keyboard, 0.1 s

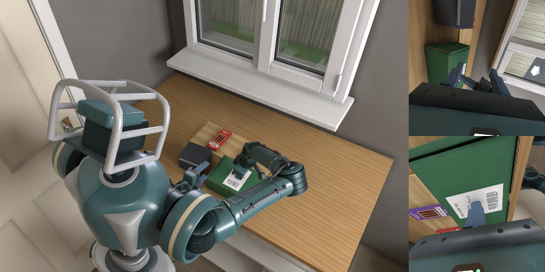R 89 1153 859, -22 96 16, -57 1 -82, 0. L -50 1087 841, 54 26 80, 15 -97 21, 60. Base. Camera 2021, -3 72 69, 100 5 0

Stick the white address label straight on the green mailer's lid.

R> r1
